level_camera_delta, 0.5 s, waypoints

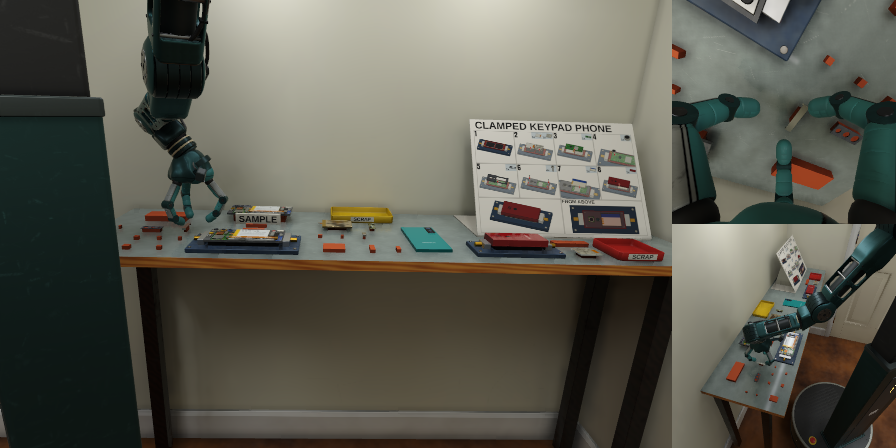R -321 271 943, 0 100 -1, -100 0 -3, 55, tips 0 -36 141, 31 18 140, -31 18 141. Base. Camera 296, 1 28 96, 100 -3 0

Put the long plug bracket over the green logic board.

R500518499501501500501t500499500i500500500m500500500 B500500500
